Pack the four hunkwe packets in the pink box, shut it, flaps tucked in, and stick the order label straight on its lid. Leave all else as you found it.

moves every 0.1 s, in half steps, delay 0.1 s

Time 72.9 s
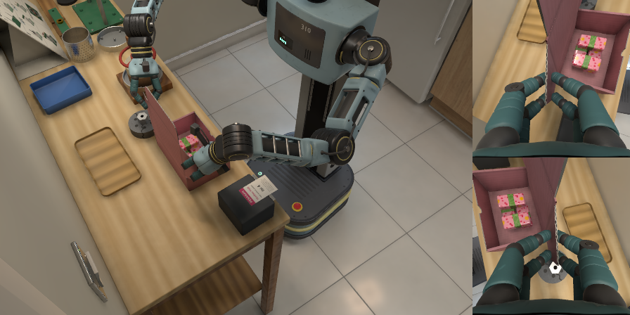C553 R429732471501580440404483476000t519494630i519507630m481507631r481494631e445688579 L467732413445580525560517578000t519506631i519493631m481493631r481507631e558725424

R529500507496546493500 L517500522507454500500
R529500504494546494500 L517500522508454502500
R528500503494548494500 L516502523508454502500
R528502503494548494500 L514502524509454503500
R529502500493548493500 L512502526509454506500e514532514
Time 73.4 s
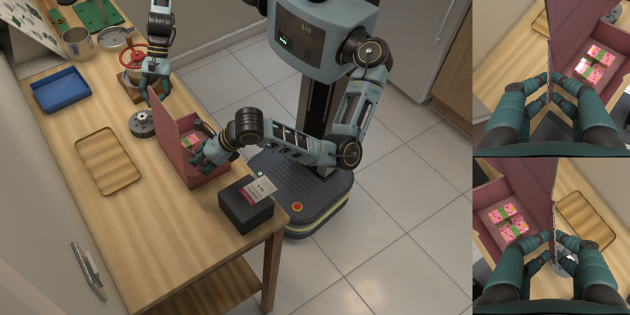C553 R434732472483578440401487510000t519494630i519507630m481507631r481494631e446684582 L470732416439578509531513594000t519506631i519493631m481494631r481507631e564733424

R528502498491548494500 L511502524510454508500e511532517
R529502497489546495500 L509502525510454508500e508530519
R528504496488546496500 L508504523508454509500e504526517
R527504494489546498500 L507504524506454508500e501524519
R524504493487548499500 L504504524506454508500
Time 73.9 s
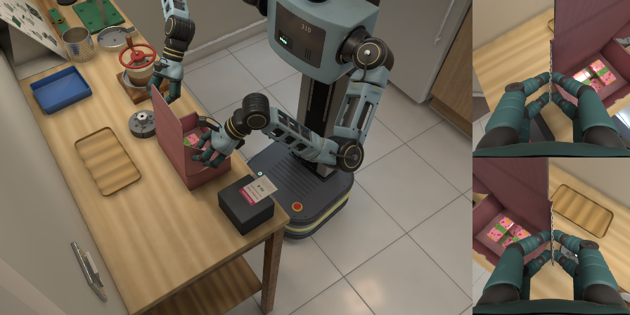C553 R439733472467576444410492542000t519494630i519507630m481507631r481494631e447681579 L471733421434575492497508600000t519506631i519493631m481494631r481507631e567739427

R523504492488548501500 L504504524504454509500
R523504492488548501500 L503504522505454511500e499508506
R522504490488546503500e503484436 L501504523503456512500e501498497
R524504489488546503500 L501504523503456512500e498492494
R523504487486546504500 L500506522502456513500e494490494
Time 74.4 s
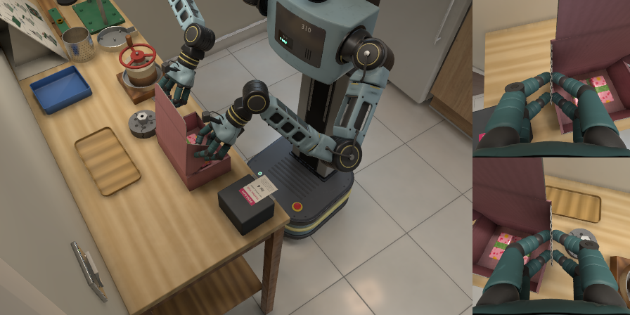C553 R443734470449571452429496570000t519494630i519507630m481507631r481494631e446679569 L472734425435571473465504594000t519506631i519493631m481494631r481507631e567742429

R524506489484546506500 L501506523503456515500e492490496
R522508490483544507500 L501508523501456519500e492490496
R523512494482538512500 L503510522497464524500e507474478
R524518501478528522500 L508514523491474530500e530436444
R522522507480512528500 L516520516487490531500e550402423
